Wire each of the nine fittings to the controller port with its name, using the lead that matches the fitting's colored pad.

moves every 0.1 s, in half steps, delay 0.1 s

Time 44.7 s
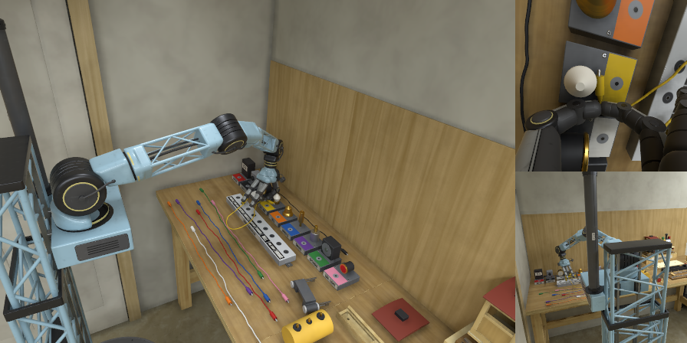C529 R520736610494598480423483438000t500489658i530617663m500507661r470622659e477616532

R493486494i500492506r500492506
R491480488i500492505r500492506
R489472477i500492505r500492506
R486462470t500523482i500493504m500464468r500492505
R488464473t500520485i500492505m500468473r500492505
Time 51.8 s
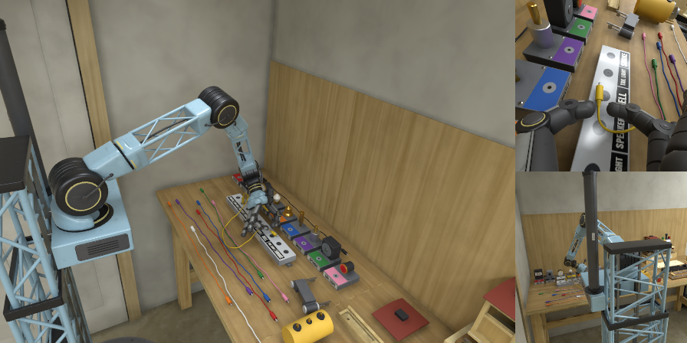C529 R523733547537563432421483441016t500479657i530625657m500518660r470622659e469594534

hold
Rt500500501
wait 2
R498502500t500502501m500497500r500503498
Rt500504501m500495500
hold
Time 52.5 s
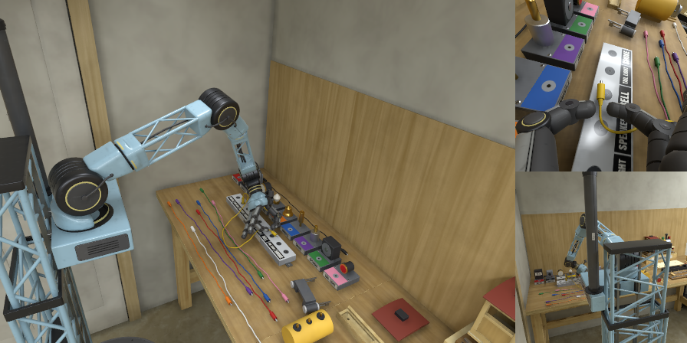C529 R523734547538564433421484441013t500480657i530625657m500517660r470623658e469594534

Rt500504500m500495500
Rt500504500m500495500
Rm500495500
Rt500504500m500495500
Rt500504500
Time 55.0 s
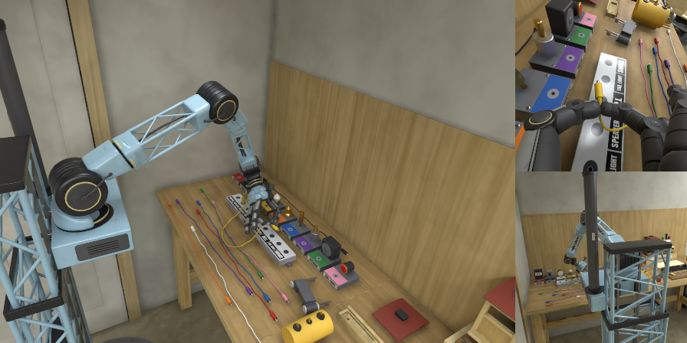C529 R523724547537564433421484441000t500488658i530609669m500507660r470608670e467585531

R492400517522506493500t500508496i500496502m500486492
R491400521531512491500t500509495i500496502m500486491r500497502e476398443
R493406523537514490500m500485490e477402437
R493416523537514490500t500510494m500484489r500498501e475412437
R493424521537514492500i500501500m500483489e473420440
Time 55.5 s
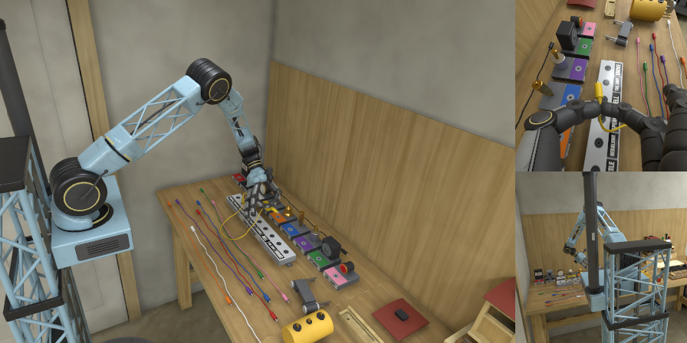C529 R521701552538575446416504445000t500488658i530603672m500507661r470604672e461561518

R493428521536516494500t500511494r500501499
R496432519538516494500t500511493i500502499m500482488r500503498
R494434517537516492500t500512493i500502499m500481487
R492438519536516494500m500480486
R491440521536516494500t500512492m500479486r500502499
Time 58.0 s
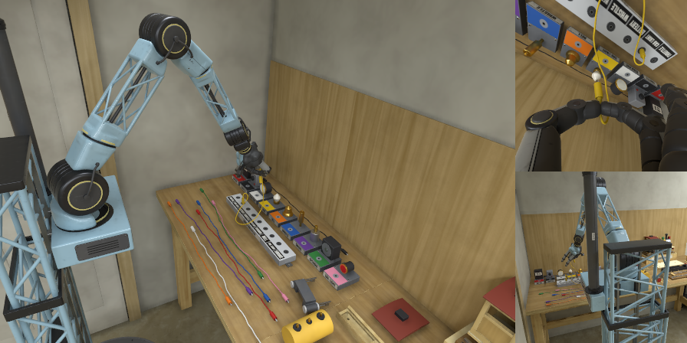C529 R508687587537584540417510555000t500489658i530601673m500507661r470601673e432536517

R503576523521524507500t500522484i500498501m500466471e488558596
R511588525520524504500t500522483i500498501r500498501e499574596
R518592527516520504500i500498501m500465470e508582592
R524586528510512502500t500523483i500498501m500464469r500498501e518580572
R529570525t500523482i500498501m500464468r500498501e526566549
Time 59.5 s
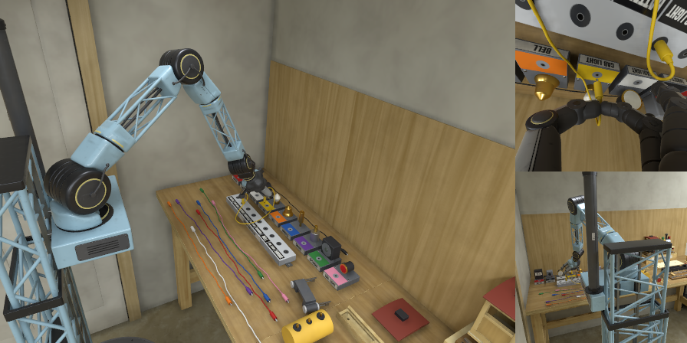C529 R517719598542577548430494571000t500489659i530591678m500507662r470589678e438565545

R510518509t500516489i500503499m500474481
R510510509t500517488m500473479
R510510509t500514491i500499500m500477484r500499500
R505514503t500513491i500499500m500479485r500500501
R501514496r500501500
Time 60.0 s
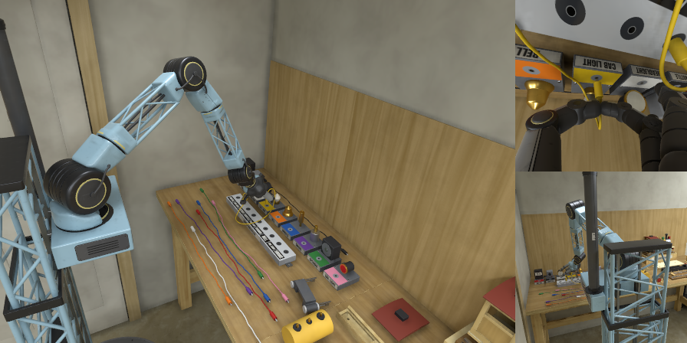C529 R519724600544573553430491571000t500489659i530593677m500507662r470593677e439570548

R497508493t500514491i500501499m500477484
R499506496t500516489i500502499m500474481
Rt500519487m500470477
Rt500521485m500467473
Rt500523482m500465469
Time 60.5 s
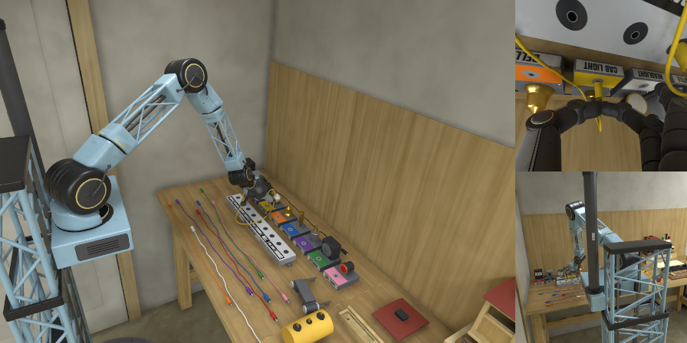C529 R519725599544573553430491571000t500489659i530594676m500507662r470594677e440571548

R500504500497500505500t500525480m500462465
R502502500487500513500
R506500501479500522500e550474442
R506500501479500520500
R506500499484498517500
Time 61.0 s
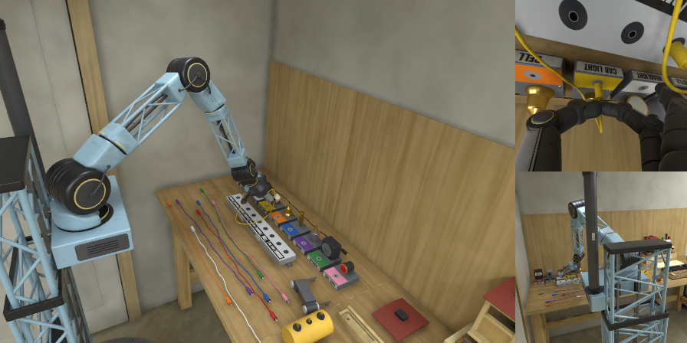C529 R519725599537581546431491572000t500490659i530594676m500507662r470594677e447567540

R504500501487498513500t500523482i500499500m500463468
R506500499487500513500m500463467
R504502501489500512500t500524480m500462465
R502508500i500501500
R500518498
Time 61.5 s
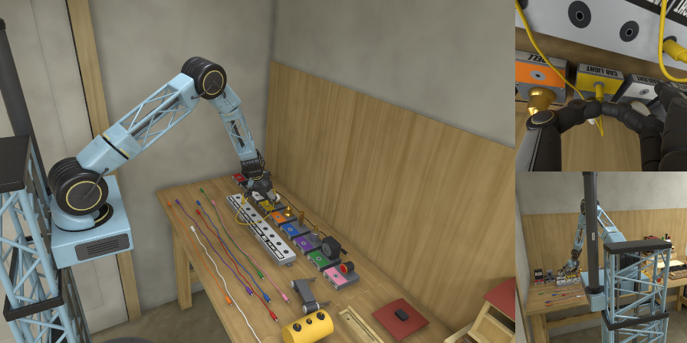C529 R520725599528589536432492573000t500490659i530593676m500507662r470594677e461567524

R498526500
R500526500
R500522500t500524481m500462466
R500518500
R500506500
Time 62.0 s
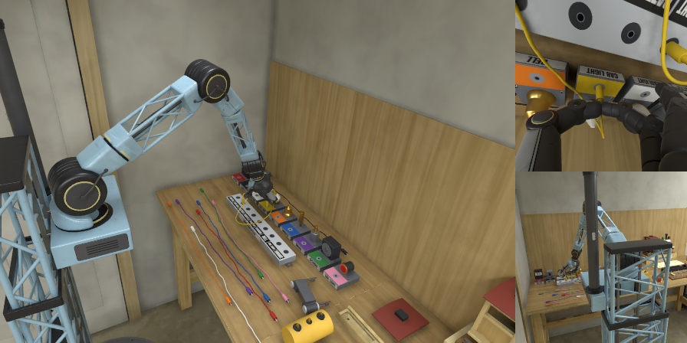C529 R520727599528589537432491572000t500490658i530595676m500508661r470594677e462568525

R500498500
R500492500
R500490500
R500492500t500523481m500463467
hold
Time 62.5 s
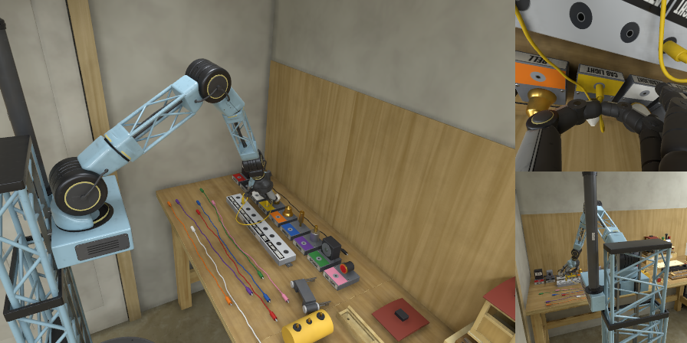C529 R520726599527589536432492572000t500490659i530595676m500507662r470594677e462568523

Rt500524480m500462465
hold
hold
Rt500518485i500507497m500470474r500507496
R498498500t500504494i500519490m500490489r500519490
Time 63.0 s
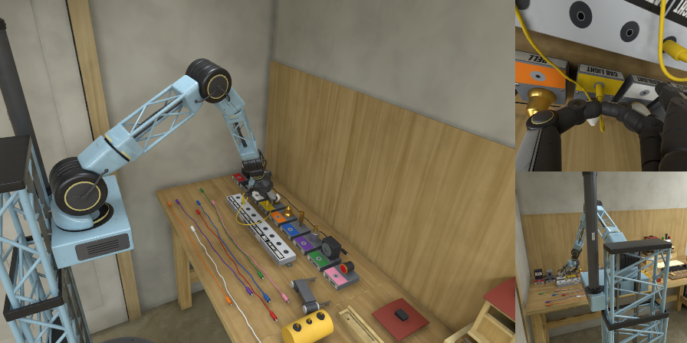C529 R520726599527589536432491572000t500490659i530596676m500507662r470595676e462567523

Rt500492499i500522486m500508497r500521488
Rt500490500i500520486m500512498r500516490
R500496498t500489500i500513490m500514500r500514489
R499498496t500494500i500509493m500507501r500511491
R495482493t500498500m500502501
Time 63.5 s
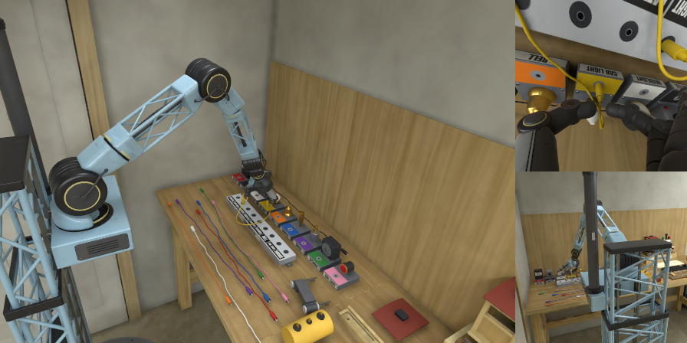C529 R520725599527589536432491572017t500479658i530623658m500519659r470622660e462567523

R491460488m500499501
R488434483t500501500r500501499
R488420481
R489406485
R489402483
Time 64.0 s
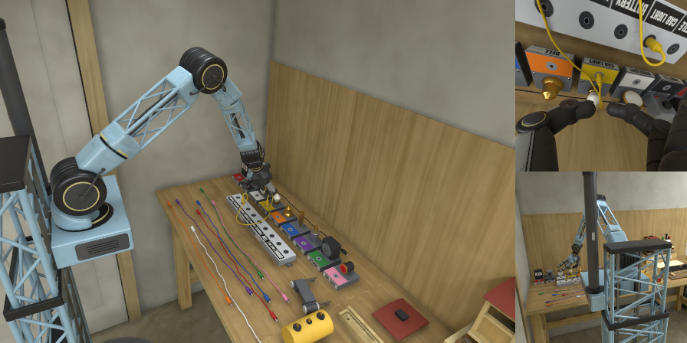C529 R517709596528589536432492572016t500480658i530625657m500518660r470625657e459555512

R492420463494496499500
R494446437486492497500
R494478421478486497500
R494500421472482496500
R495514423468478495500
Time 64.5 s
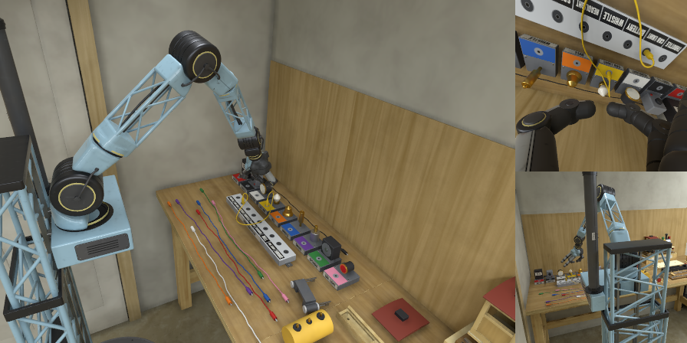C529 R515697580528592527425503566015t500480658i530625657m500518660r470625657e457545498

R495516431466478494500
R494516435466478494500
R495516439468476497500
R494516443468476497500
R496516444467476499500
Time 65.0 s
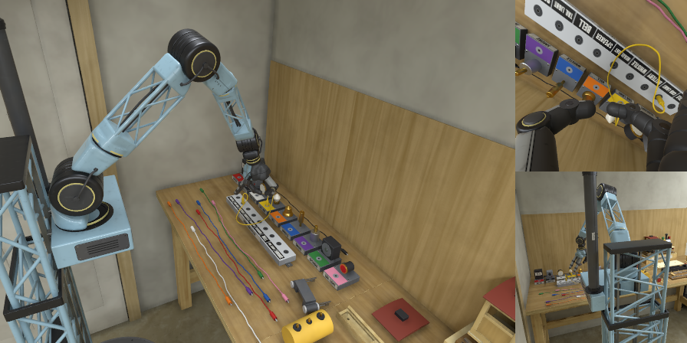C529 R514701564528596507414522546015t500480658i530625657m500518660r470625657e457544497

R494514447467476499500
R496514448467476501500
R495514450469476501500
R497514450469478501500
R497512450469478503500
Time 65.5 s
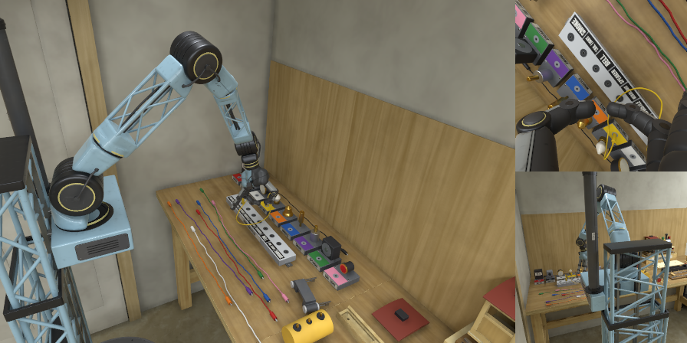C529 R513704550529595487407531519015t500480658i530625657m500518660r470625657e458546499

R497512450469478503500
R495512450468478505500
R495514450468478505500
R497512452468478507500
R497512452467478509500
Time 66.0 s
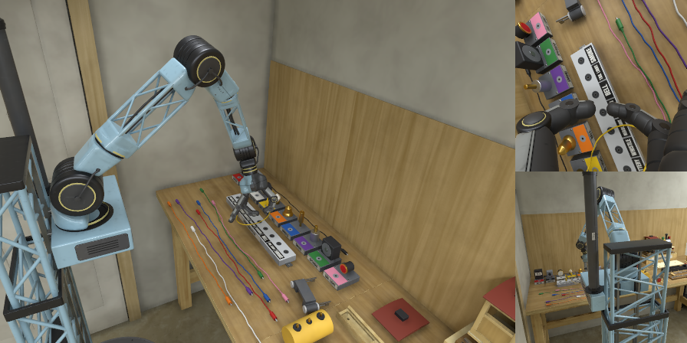C529 R512707537529590467404528491015t500480658i530625657m500518660r470625657e460550502

R495512450467480509500
R496514448467480509500
R496514448467480509500
R496514446467482511500
R496516444466484513500
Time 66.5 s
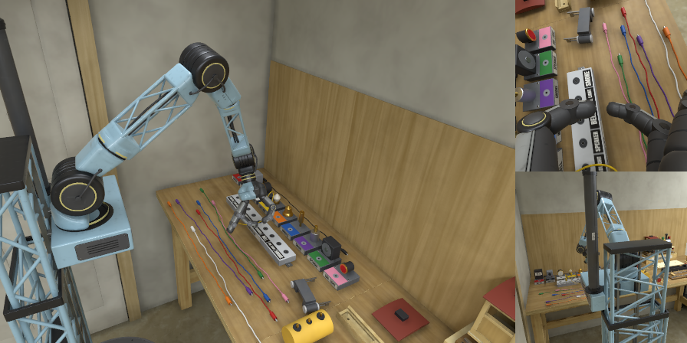C529 R511710523529581449406513468015t500480658i530625657m500518660r470625657e463555506

R495518441466484515500
R496522437466484515500
R494524437468486515500e526544514
R494534435470490514500
R496542437475494513500
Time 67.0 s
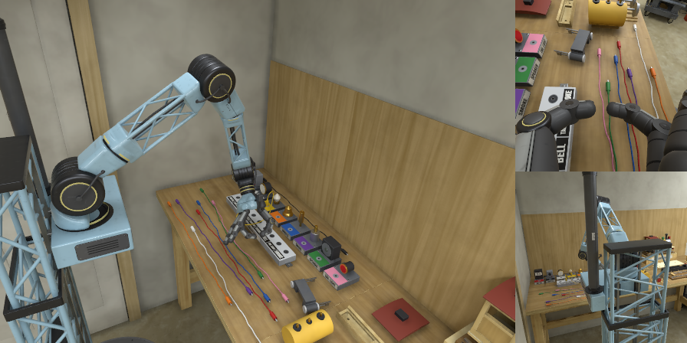C529 R510716507527567431411490455015t500480658i530625657m500518660r470625657e468565510

R498548454484496509500
R497550477
R498534491
R498514498
hold
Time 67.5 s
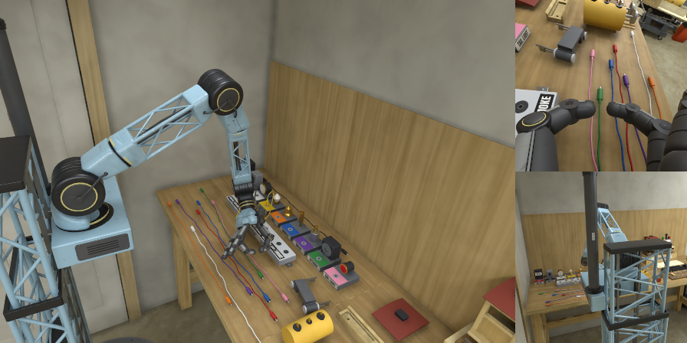C529 R509725500526563427413483454015t500480658i530625657m500518660r470625657e473574513

hold
R500500500
R500512492
R499536477500498500500
R499556467500496500500
R501562469
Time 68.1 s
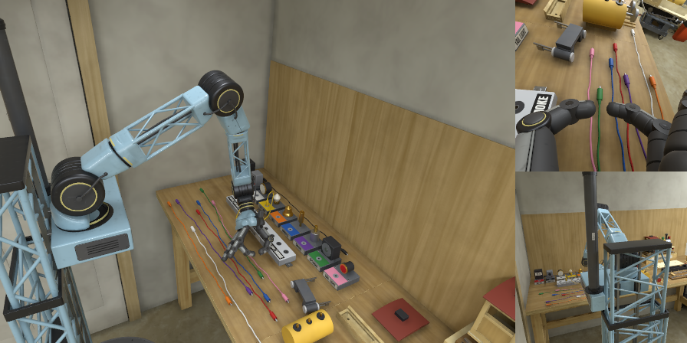C529 R509730498526563427413483454015t500480658i530625657m500518660r470625657e475578514

R501556480e519542504
R498546489e518538502
R499532496
hold
hold
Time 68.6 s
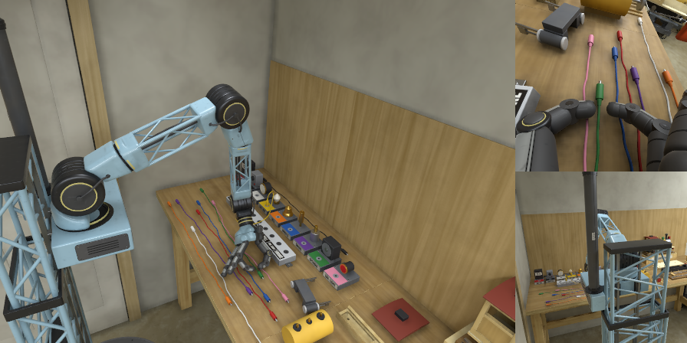C529 R509741494527563427413484453015t500480657i530625657m500518660r470625657e478586515

Rm500498500
Rt500503501m500495500
Rm500495500
R498506500t500504501m500495500
Rt500498501m500495500
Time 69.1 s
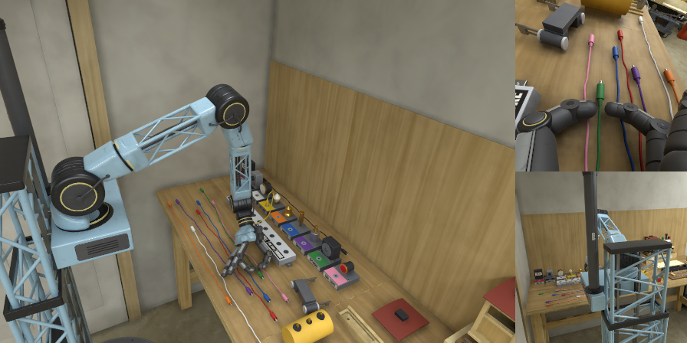C529 R510741494528564428413484453009t500482657i530625657m500514660r470625657e478585515

Rm500495500
Rm500495500
Rm500495500
Rm500495500
Rt500502500m500497498
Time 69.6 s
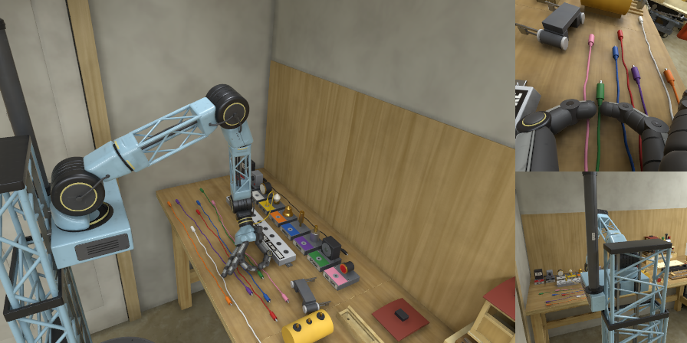C529 R509741494528564428413484453003t500481657i530625657m500507661r470625657e478585515

Rt500510497i500497502m500487491r500495504
Rt500518491i500494505m500476481r500493506
Rt500523486i500493506m500470473r500493506
Rt500521487i500492506m500471476r500492506
Ri500492506r500492506
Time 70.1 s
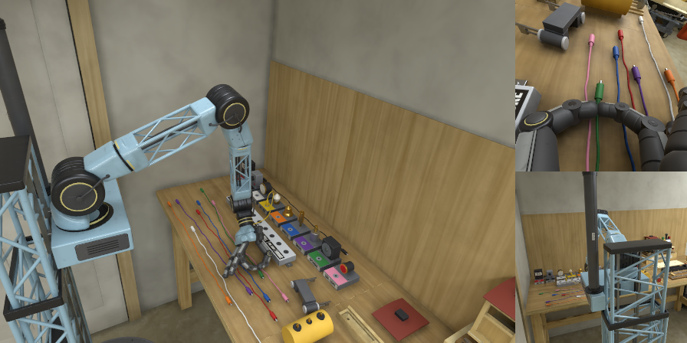C529 R509741494527564428413484453000t500484657i530619662m500503658r470620661e478586515

Rt500521487i500492506m500470475r500492506
Rt500522486i500492505m500469474r500492506
R498500498t500523485i500492505m500468473
R498492498t500524484i500493504m500467471r500492505
R500486498i500493504m500467470r500492505
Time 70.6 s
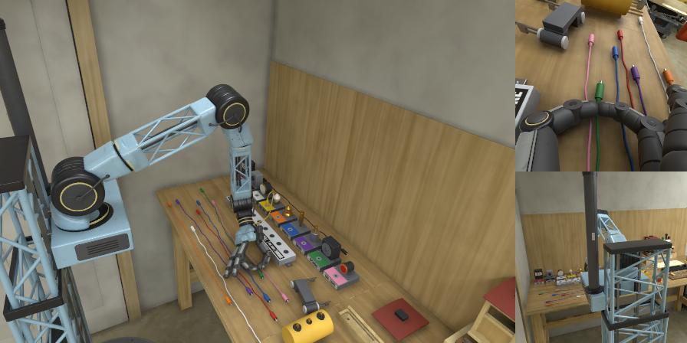C529 R509740494527564428413483453000t500485658i530606671m500503660r470614666e478585514

R500480498t500525483i500493503m500466469r500492505
R500470500t500524483i500494503m500466470r500492505
R500458500t500522484i500495502m500469472r500492505
R500442500t500523483i500496502m500468471r500492504
R500432500m500467471r500494503
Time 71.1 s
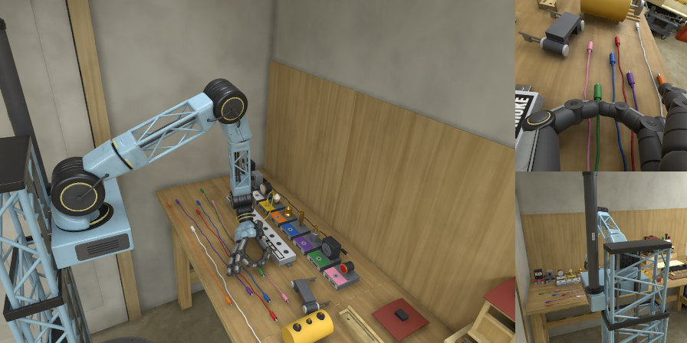C529 R509733494527564428413483453000t500486659i530597675m500503661r470602673e475577512

R500450500i500498501m500467470r500496502
R500478500500500500500t500524482m500466469r500496502
Rt500525481m500465467r500497501
hold
hold
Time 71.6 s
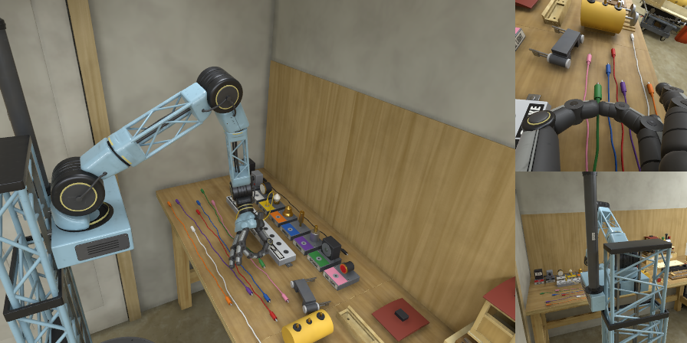C529 R509725494527564428414484453000t500486659i530595676m500503661r470595676e472571511

hold
R496476518505500497500e490476490
R494452536512500494500
R491448547521504490500
R491464547529508488500
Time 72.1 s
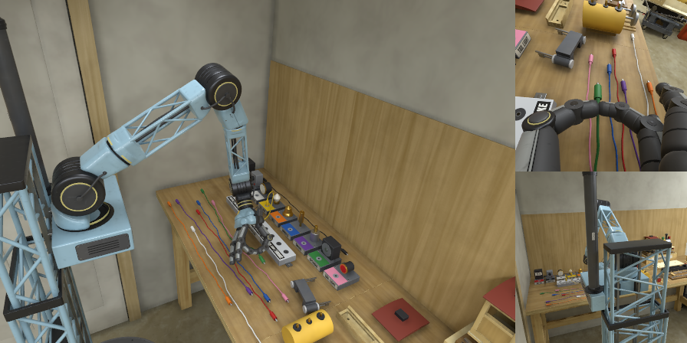C529 R508719498529566431413488452000t500486659i530595676m500503661r470594676e469563508

R496476546534512487500
R495480542536514488500
R495482538535514490500
R496484534535516492500
R499484531535518492500
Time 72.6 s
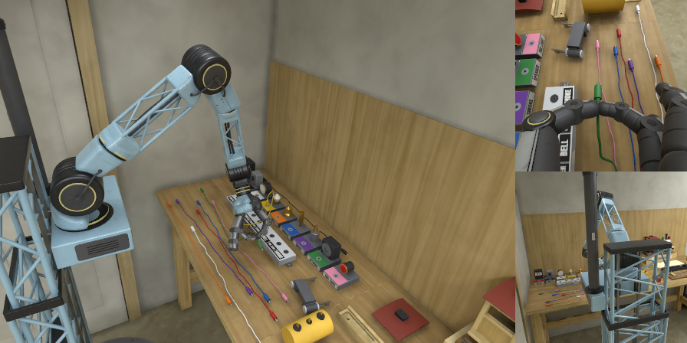C529 R507714510531581449408511462000t500486659i530595676m500503661r470594676e462552501

R499484531534518493500
R499484531534518493500
R500486529534518493500
R498488526534518495500
R499488524533520497500
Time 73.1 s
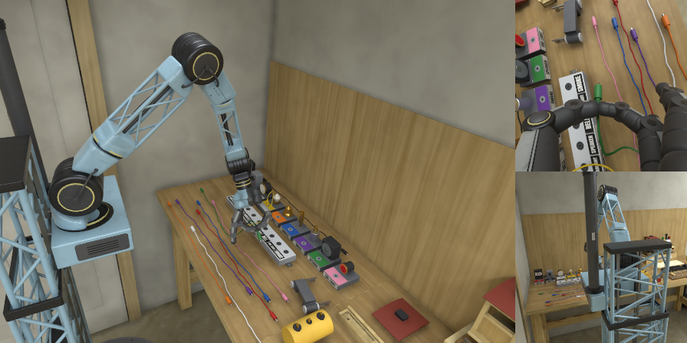C529 R507710518530591470405526483000t500486659i530595676m500503661r470594676e458544493

R499488524533520497500e488478462
R501488525533520497500
R499488524533520497500
R501488523533522499500
R501490525533522501500
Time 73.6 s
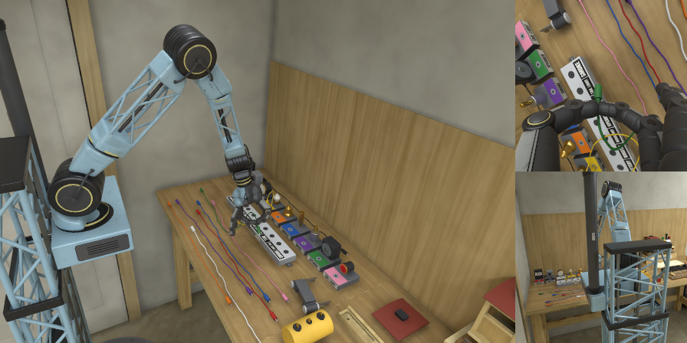C529 R506707525529595492405530509000t500486659i530595676m500503661r470594676e454539486

R501492525534520502500
R500494525534520502500
R501494525533520501500
R503496521524516501500
R500498516518512502500
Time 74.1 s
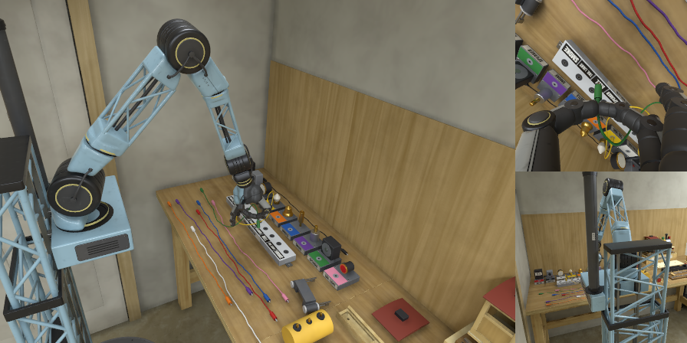C529 R507706532528595513409522534000t500486659i530595676m500503661r470594676e450536488

R495502511513508505500e479496540
R494502509513508505500e473498553
R502498517516510502500e472500559
R508498527522514501500
R513504534528518504500
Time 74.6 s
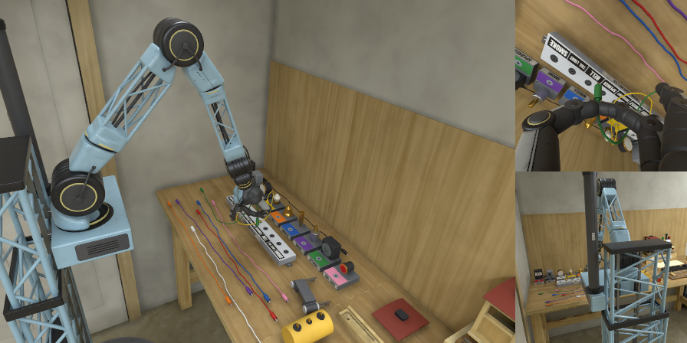C529 R507706536527593524412514545000t500486659i530595676m500503661r470594676e445536499

R515514540531520507500
R518526545527518506500
R523538544518510504500
R526546541
R528544529
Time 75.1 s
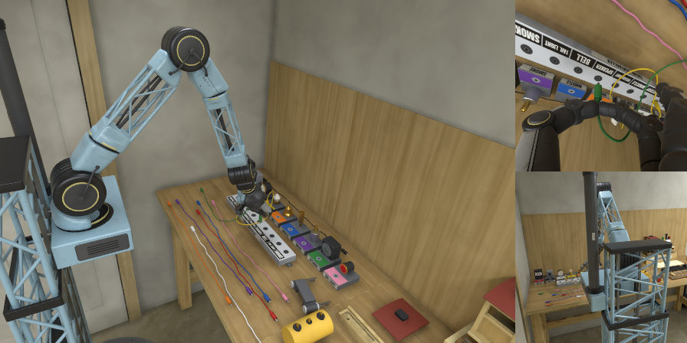C529 R511711547527588539418500558000t500486659i530595676m500503661r470594676e452544505

R523534518
R513518507
hold
hold
hold
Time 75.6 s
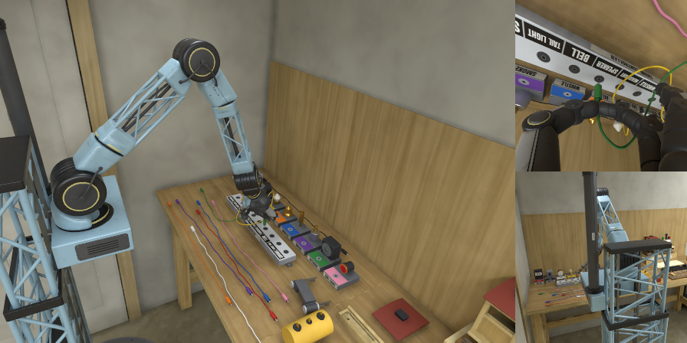C529 R515717550527588539418500558000t500486659i530595676m500503661r470594676e456549508

hold
R503514507
R505526513
R507528516
R506518512
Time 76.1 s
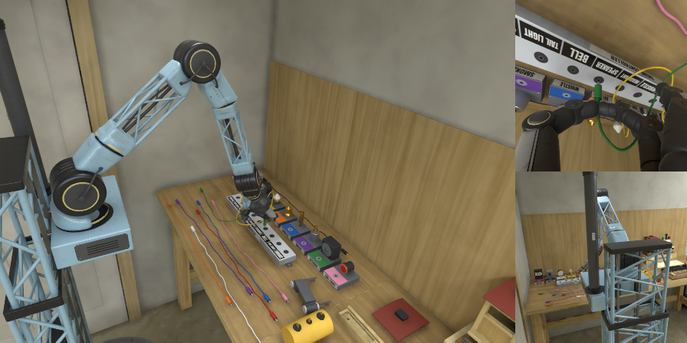C529 R516721552527588539418500558000t500486659i530595676m500503661r470594676e457552511

R505510507
R505512505
R503514503
R499512496
R497508493
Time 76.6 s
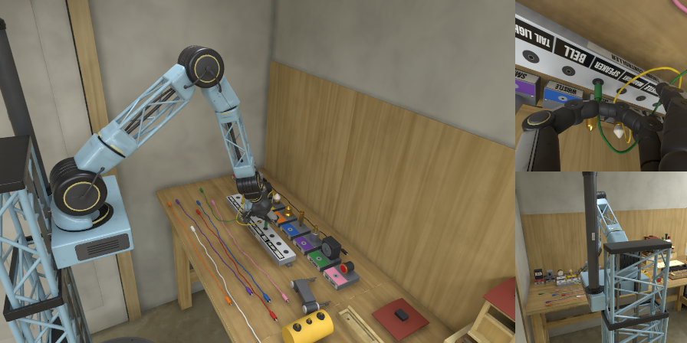C529 R517724554527588539418500558000t500486659i530595676m500503660r470594676e458555514

hold
hold
hold
R498506500495500503500
R498506500492500506500
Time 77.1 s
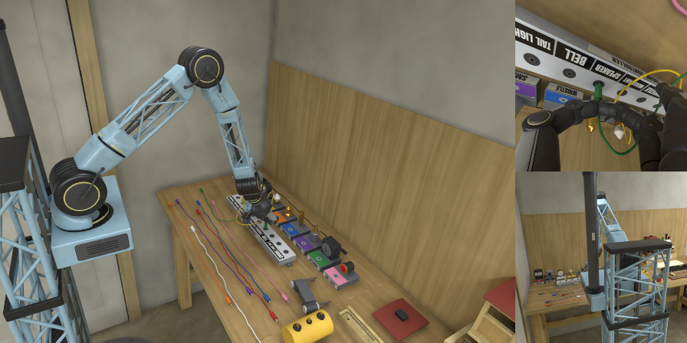C529 R517724553528588539418500558000t500486659i530595676m500503660r470594676e458555514

R498506500490500510500
R494510499487500511500
R502504498488500509500
R508506500493500505500e539512439
R508512500e514512491
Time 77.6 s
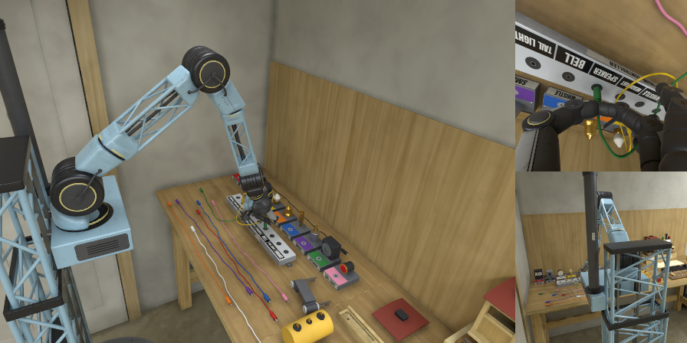C529 R516725553521593530418500558000t500486659i530595676m500503660r470594676e467555498

R499520504e498512528
R497526503e495516538
R500524498e496514534
hold
R500516500
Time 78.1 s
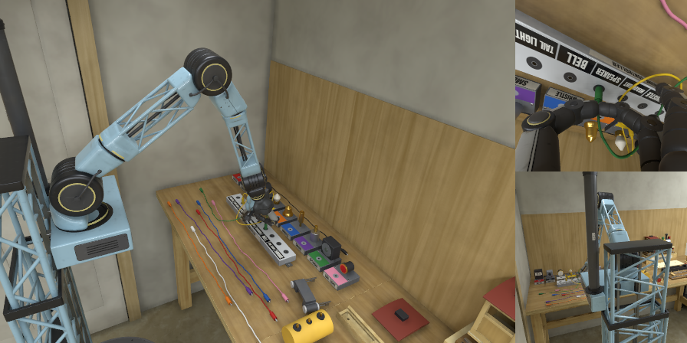C529 R517726553522593531418500558000t500486658i530595676m500504660r470594676e465556503

R500504500
R500498500
R500492500
R500490500
hold
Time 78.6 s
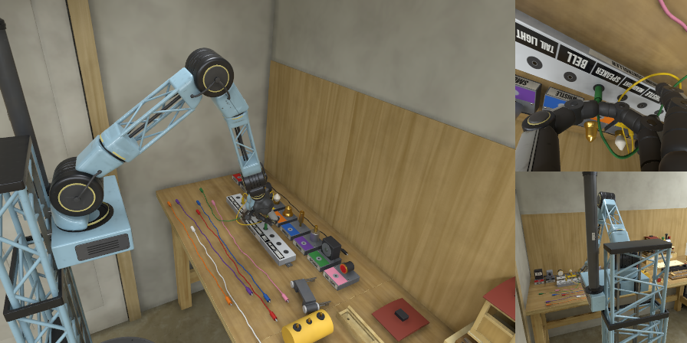C529 R517725553521593530418500558000t500486659i530595676m500503660r470594676e467556497

hold
hold
R498498500t500525481
Rt500521484i500504498m500470473r500505498
R498498500t500509493i500516491m500489489r500516492e491498514
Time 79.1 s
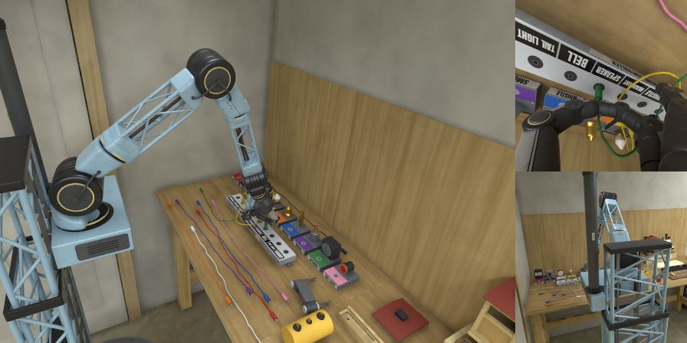C529 R517725553521593530418500558000t500486659i530595676m500504661r470595676e468556497

Rt500497499i500524486m500509498r500527483e488496516
Rt500493500i500520487m500515500
R498496498t500492499i500515488m500516500r500514489e492494506
R492494482i500506495m500509501r500507494e481488518
R485490466t500498500i500505496e472480524
